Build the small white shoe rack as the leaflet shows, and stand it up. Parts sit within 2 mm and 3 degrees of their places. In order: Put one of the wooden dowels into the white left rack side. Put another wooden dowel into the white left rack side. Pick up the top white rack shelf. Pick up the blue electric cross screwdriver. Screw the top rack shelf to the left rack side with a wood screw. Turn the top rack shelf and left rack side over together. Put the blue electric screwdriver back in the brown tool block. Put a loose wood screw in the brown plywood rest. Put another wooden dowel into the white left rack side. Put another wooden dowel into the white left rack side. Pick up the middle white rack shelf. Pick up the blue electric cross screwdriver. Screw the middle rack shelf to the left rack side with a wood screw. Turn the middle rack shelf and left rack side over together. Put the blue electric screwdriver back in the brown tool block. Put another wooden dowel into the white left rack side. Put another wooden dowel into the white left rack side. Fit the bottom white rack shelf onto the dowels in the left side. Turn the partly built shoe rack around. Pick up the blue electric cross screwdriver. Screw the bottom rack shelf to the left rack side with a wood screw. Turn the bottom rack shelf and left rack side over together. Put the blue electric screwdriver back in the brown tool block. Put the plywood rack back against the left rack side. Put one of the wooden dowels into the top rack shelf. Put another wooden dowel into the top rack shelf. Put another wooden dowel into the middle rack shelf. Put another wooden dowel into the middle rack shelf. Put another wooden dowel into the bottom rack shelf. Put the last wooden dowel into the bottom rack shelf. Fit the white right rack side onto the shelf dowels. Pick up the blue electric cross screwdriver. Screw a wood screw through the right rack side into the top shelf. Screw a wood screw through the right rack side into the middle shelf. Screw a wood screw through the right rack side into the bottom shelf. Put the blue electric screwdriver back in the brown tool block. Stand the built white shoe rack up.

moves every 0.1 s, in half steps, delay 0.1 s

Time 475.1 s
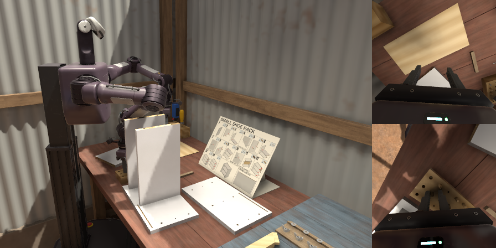C518 R424672571500600500522500598020e467565522 L468645670501600498508498400066e413552711

hold
hold
hold
hold
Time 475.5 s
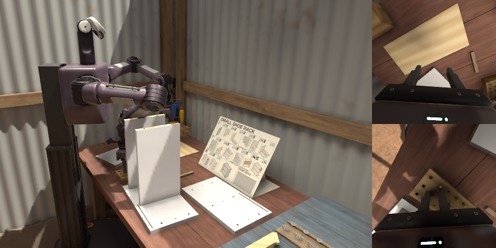C518 R424672571501600500522500598010e467565522 L469645670501600498508498400066e413552711

hold
hold
hold
hold
